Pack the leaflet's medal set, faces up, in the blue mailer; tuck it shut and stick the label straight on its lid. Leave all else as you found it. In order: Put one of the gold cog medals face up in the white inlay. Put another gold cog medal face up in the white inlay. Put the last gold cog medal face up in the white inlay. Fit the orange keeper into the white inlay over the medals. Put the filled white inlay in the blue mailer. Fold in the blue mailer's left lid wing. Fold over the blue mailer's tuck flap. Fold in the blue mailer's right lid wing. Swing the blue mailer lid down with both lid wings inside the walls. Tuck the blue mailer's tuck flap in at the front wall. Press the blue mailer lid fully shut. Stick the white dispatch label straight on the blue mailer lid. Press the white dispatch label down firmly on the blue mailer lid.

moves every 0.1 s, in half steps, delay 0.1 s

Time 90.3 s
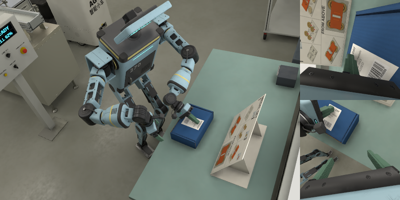C547 R468816483532593516523508403103e377781495 L522838505569558456451582531000e520782592

L500508500
L500494500
L494482503
L471482519
L448496534
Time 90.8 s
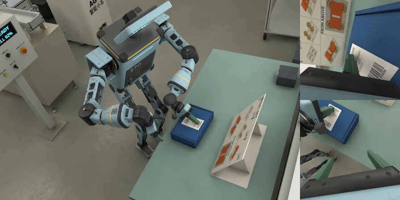C547 R468816482532593516523509403103e377781495 L521836505569558455451582531000e521780592

L461516524
L483528509
L499522501
L500508500
L500494500
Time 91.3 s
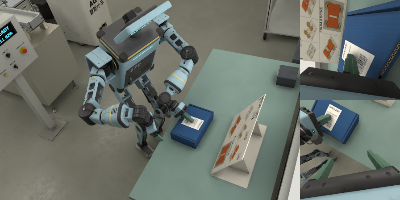C547 R468815483532593516523508403103e377781495 L514839510569557455452582530000e520782592

L494480503
L471482519
L450498532
L461516524
L483528509
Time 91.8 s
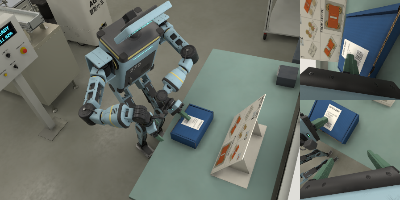C547 R468816483532593516523508403103e377781495 L507837514568558455451582531000e519781591

L496522502
hold
L500510500
hold
hold
L500490500
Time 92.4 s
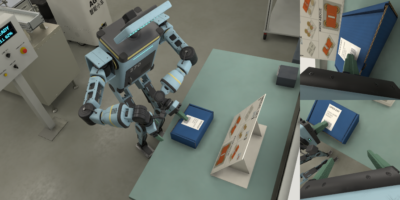C547 R468816483532593516523508403103e377781495 L506839515569557455452582530000e518782591

L500468506501500501515
L503444523e521456509
L507438542501500501534e532434516
L510438559e536430523
L512442566500500500523e536426529
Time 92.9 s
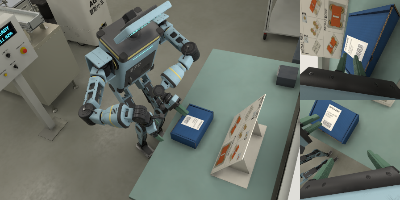C547 R468816483532593516523508403103e377780495 L507827522568558455451582531034e525770595

L512442566e533430532
L510448565501498499511e530448532
L507458551e518450525
L506472534e508450518
L503486517e500470508
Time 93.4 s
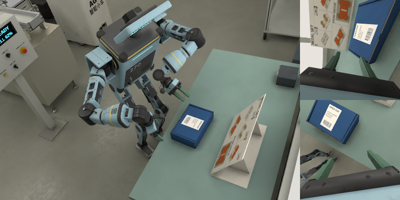C547 R468815483532593516523508403103e377780495 L509814538569557455452582531060e531754602

hold
hold
hold
hold
L500498500
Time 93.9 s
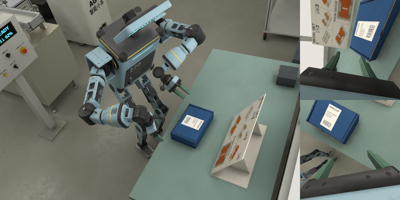C547 R468816483532593516523509403103e377780495 L509813539569557456452582531060e531753602

hold
hold
hold
hold
hold
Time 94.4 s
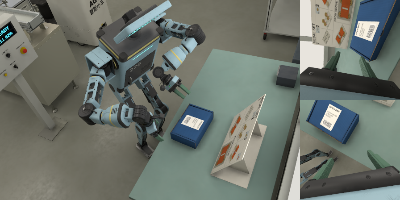C547 R468816483532593516523508403103e377780495 L509813539569557456452582531060e531753602

hold
hold
hold
hold
hold
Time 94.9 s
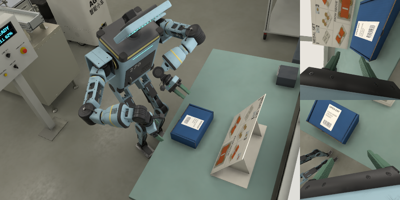C547 R468816483532593516523508403103e377780495 L509813539569557456452582531060e531753602

done
